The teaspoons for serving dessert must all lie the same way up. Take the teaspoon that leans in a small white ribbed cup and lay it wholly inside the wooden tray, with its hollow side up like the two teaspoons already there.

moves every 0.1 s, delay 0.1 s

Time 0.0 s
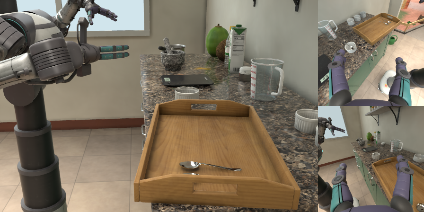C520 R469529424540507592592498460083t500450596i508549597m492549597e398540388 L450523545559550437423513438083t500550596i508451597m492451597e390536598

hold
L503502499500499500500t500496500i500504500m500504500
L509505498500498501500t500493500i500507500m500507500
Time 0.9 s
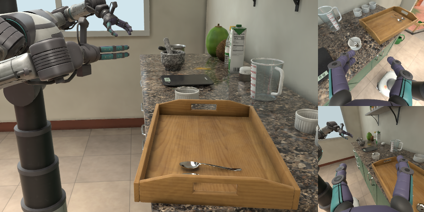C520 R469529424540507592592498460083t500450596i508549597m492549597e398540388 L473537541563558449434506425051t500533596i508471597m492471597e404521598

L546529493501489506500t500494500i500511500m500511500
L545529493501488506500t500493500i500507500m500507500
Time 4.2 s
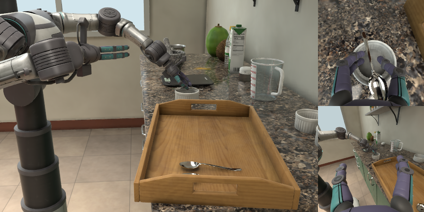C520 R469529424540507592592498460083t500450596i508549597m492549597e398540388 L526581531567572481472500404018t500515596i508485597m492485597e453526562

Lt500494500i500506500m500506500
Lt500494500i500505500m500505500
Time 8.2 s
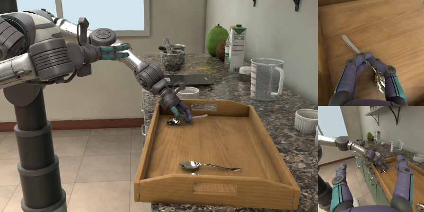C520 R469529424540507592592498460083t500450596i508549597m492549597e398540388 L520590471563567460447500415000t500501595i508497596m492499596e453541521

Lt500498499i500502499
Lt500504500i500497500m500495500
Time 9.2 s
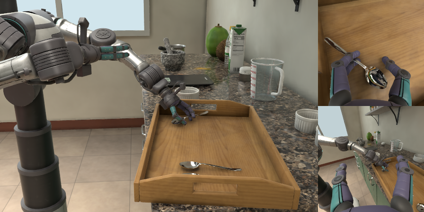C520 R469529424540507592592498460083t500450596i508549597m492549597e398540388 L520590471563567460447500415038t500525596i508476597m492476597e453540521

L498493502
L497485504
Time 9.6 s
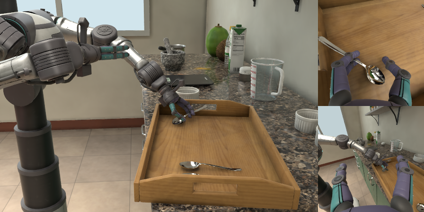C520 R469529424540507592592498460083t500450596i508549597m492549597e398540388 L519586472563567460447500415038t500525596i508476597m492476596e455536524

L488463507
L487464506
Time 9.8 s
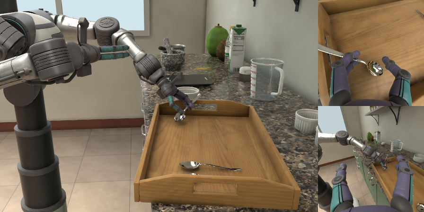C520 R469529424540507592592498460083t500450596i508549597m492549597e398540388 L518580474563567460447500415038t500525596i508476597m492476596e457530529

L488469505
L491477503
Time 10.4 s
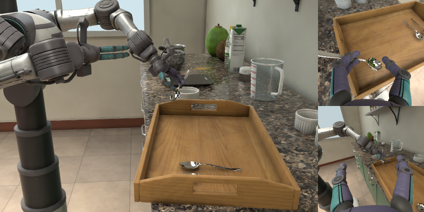C520 R469529424540507592592498460083t500450596i508549597m492549597e398540388 L512565476563567460447500415038t500525596i508476597m492475597e457517537

hold
hold
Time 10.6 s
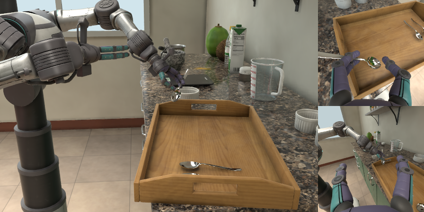C520 R469529424540507592592498460083t500450596i508549597m492549597e398540388 L512565476563567460447500415038t500525596i508476597m492475597e457517537

Lm500501499
hold
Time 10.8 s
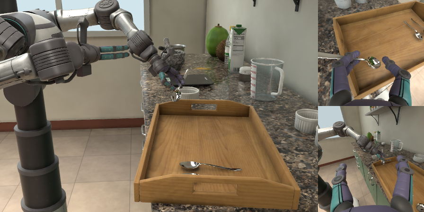C520 R469529424540507592592498460083t500450596i508549597m492549597e398540388 L512565476563567460447500415038t500525596i508476597m492475597e457517537

hold
hold
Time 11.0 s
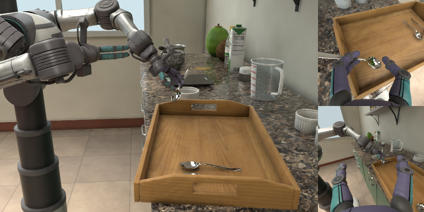C520 R469529424540507592592498460083t500450596i508549597m492549597e398540388 L512565476563567460447500415038t500525596i508476597m492476597e457517537

hold
hold
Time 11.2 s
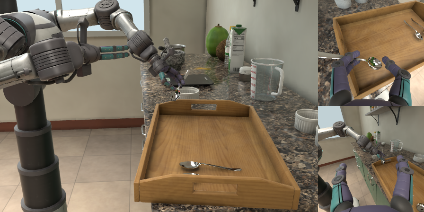C520 R469529424540507592592498460083t500450596i508549597m492549597e398540388 L512565476563567460447500415038t500525596i508476597m492476597e457517537

hold
hold
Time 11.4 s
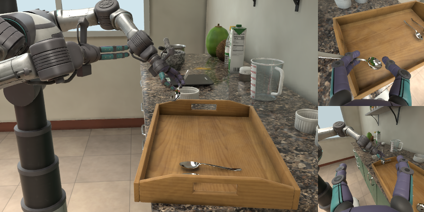C520 R469529424540507592592498460083t500450596i508549597m492549597e398540388 L512565476563567460447500415038t500525596i508476597m492476597e457517537

hold
hold
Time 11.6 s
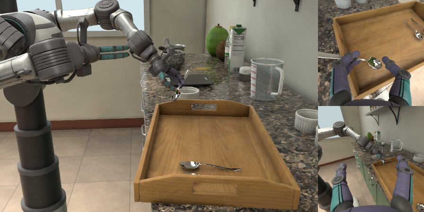C520 R469529424540507592592498460083t500450596i508549597m492549597e398540388 L512565476563567460447500415038t500525596i508476597m492476597e457517537

hold
hold
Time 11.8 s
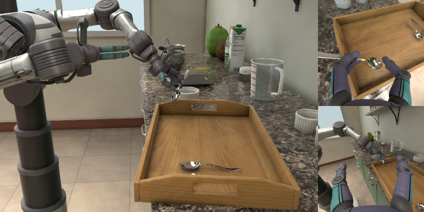C520 R469529424540507592592498460083t500450596i508549597m492549597e398540388 L512565476563567460447500415038t500525596i508476597m492476597e457517537

Lm500499500
hold
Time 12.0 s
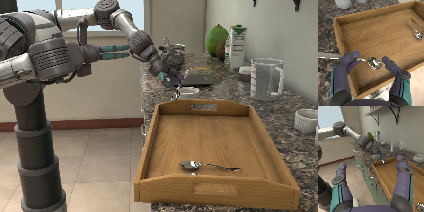C520 R469529424540507592592498460083t500450596i508549597m492549597e398540388 L512565476563567460447500415038t500525596i508476597m492476597e457517537

hold
hold
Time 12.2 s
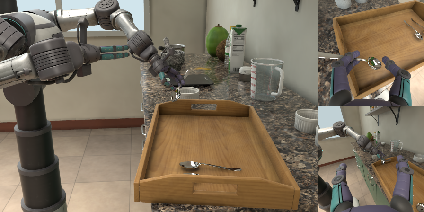C520 R469529424540507592592498460083t500450596i508549597m492549597e398540388 L512565476563567460447500415038t500525596i508476597m492475597e457517537

hold
Lm500501500
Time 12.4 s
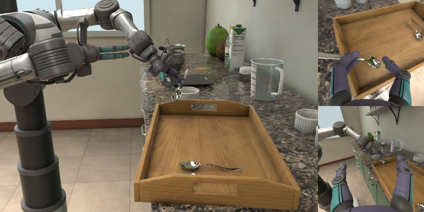C520 R469529424540507592592498460083t500450596i508549597m492549597e398540388 L512565476563567460447500415039t500525596i508476597m492475597e457517537

hold
hold
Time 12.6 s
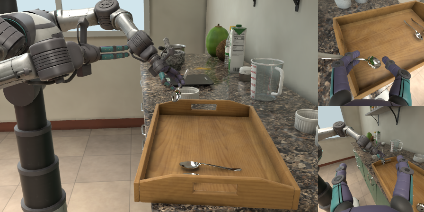C520 R469529424540507592592498460083t500450596i508549597m492549597e398540388 L512565476563567460447500415038t500525596i508476597m492475597e457517537

hold
hold
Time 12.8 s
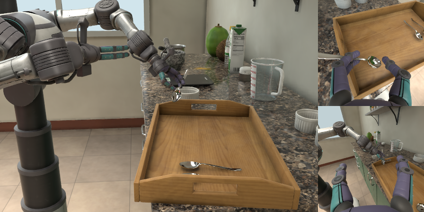C520 R469529424540507592592498460083t500450596i508549597m492549597e398540388 L512565476563567460447500415038t500525596i508476597m492475597e457517537

hold
hold
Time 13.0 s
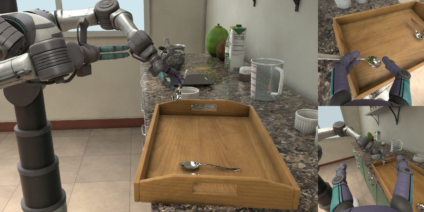C520 R469529424540507592592498460083t500450596i508549597m492549597e398540388 L512565476563567460447500415038t500525596i508476597m492475597e457517537

hold
hold
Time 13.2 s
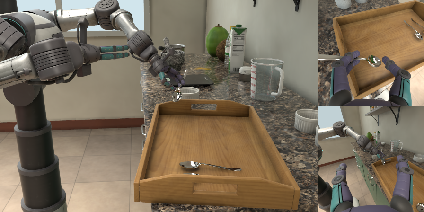C520 R469529424540507592592498460083t500450596i508549597m492549597e398540388 L512565476563567460447500415038t500525596i508476597m492476597e457517537

hold
hold
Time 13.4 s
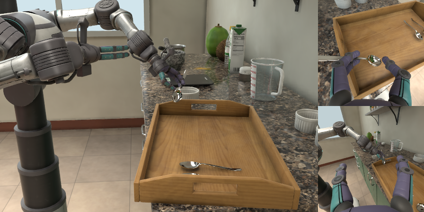C520 R469529424540507592592498460083t500450596i508549597m492549597e398540388 L512565476563567460447500415038t500525596i508476597m492476597e457517537

hold
hold
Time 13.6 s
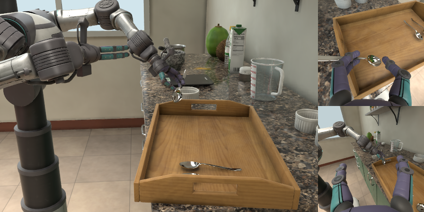C520 R469529424540507592592498460083t500450596i508549597m492549597e398540388 L512565476563567460447500415038t500525596i508476597m492476597e457517537

hold
hold
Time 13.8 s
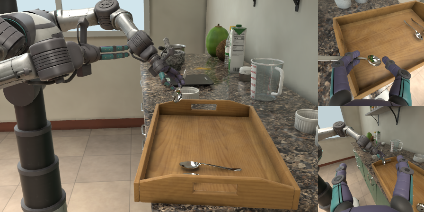C520 R469529424540507592592498460083t500450596i508549597m492549597e398540388 L512565476563567460447500415038t500525596i508476597m492476597e457517537

hold
hold
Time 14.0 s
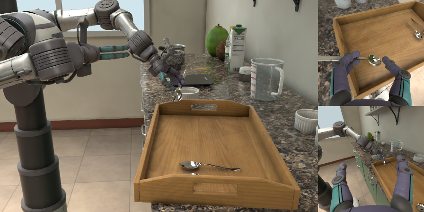C520 R469529424540507592592498460083t500450596i508549597m492549597e398540388 L512565476563567460447500415038t500525596i508476597m492476597e457517537

hold
L499502498
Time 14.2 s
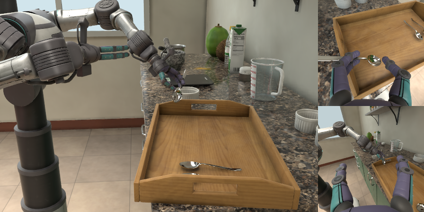C520 R469529424540507592592498460083t500450596i508549597m492549597e398540388 L512565476563567460447500415038t500525596i508476597m492476597e457517537

L497505495
L495511492501501501500
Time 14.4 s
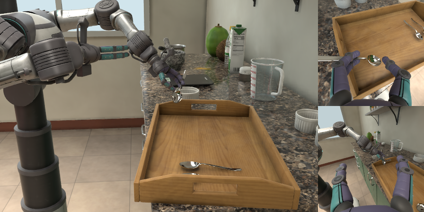C520 R469529424540507592592498460083t500450596i508549597m492549597e398540388 L512566475563567460447500415038t500525596i508476597m492476597e457518536

L494515488502501503500
L493518486502501503500
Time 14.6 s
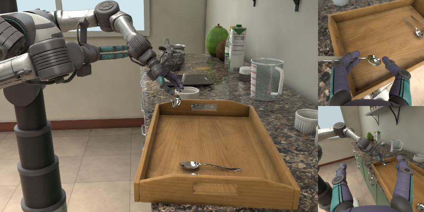C520 R469529424540507592592498460083t500450596i508549597m492549597e398540388 L510569472561569461446500416038t500525596i508476597m492476597e457520533

L491521484501501503500
L491521485502501503500
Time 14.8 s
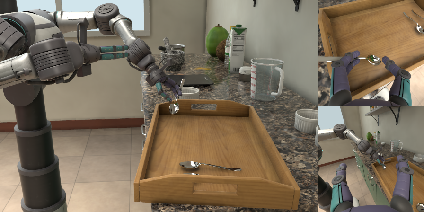C520 R469529424540507592592498460083t500450596i508549597m492549597e398540388 L508574469559571461445500416038t500525596i508476597m492476597e457523530

L493520487502501503500m500501501
L496518491503501504500
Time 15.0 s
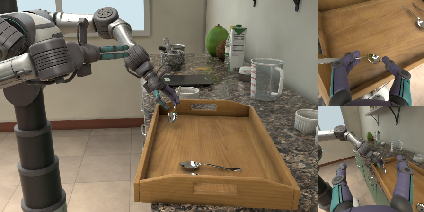C520 R469529424540507592592498460083t500450596i508549597m492549597e398540388 L507579466557573462445500417038t500525596i508476597m492476597e456525527

L498516495503501505500m500501500
L500514499504501506500m500500499
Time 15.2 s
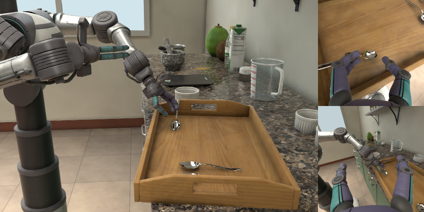C520 R469529424540507592592498460083t500450596i508549597m492549597e398540388 L506582465554576463444500417038t500525596i508476597m492476597e456528524

L501512502504500507500
L501511502505500507500m500499500
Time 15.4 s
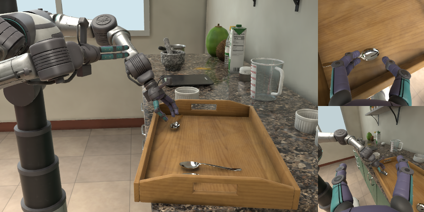C520 R469529424540507592592498460083t500450596i508549597m492549597e398540388 L506585465550580466444500417038t500525596i508476597m492476597e455530522

L502509501505500508500
L502507501505500508500
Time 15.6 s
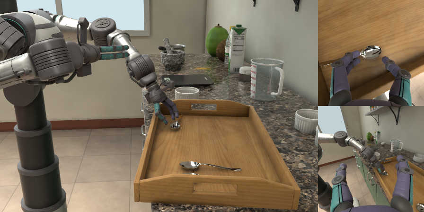C520 R469529424540507592592498460083t500450596i508549597m492549597e398540388 L507587465547583468444500417038t500525596i508476597m492476597e454532521

L500507501505500507500
L500505500504500505500
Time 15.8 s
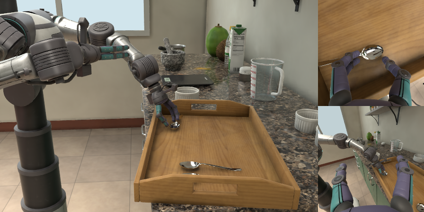C520 R469529424540507592592498460083t500450596i508549597m492549597e398540388 L507589466542586472444500417038t500525596i508476597m492475597e453535517

L500503500502500503500
L500501501501500502500
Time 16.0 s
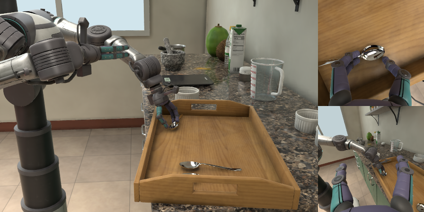C520 R469529424540507592592498460083t500450596i508549597m492549597e398540388 L507590466539589474444500417038t500525596i508476597m492476597e451537513

hold
L500500500
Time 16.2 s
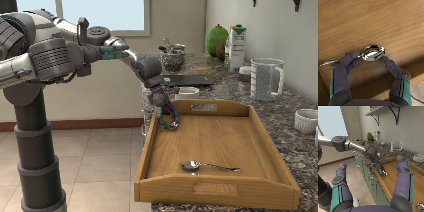C520 R469529424540507592592498460083t500450596i508549597m492549597e398540388 L507590466537589474444500417038t500525596i508476597m492476597e450538512

hold
hold
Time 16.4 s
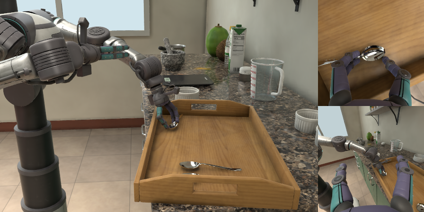C520 R469529424540507592592498460083t500450596i508549597m492549597e398540388 L507590466537589474444500417038t500525596i508476597m492476597e450538512

L499498501
L498497501
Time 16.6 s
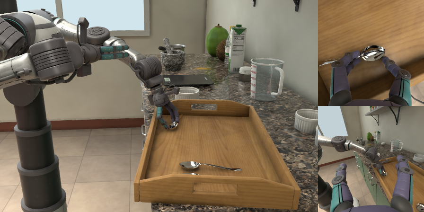C520 R469529424540507592592498460083t500450596i508549597m492549597e398540388 L507590466537589474444500417038t500525596i508476597m492476597e450537512

L497494502
L497491502
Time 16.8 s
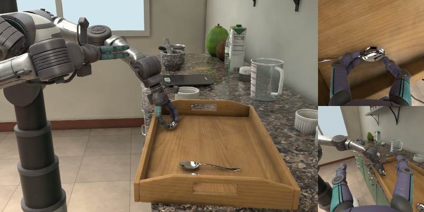C520 R469529424540507592592498460083t500450596i508549597m492549597e398540388 L506589466537589474444500417038t500525596i508476597m492476597e452536515

L496488502
L496487503
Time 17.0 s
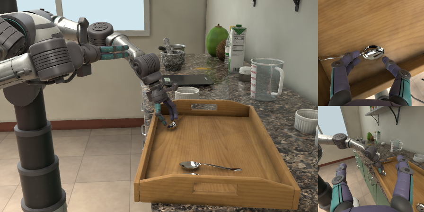C520 R469529424540507592592498460083t500450596i508549597m492549597e398540388 L506587467537589474444500417038t500525596i508476597m492476597e452534516

L497489503
L498492501
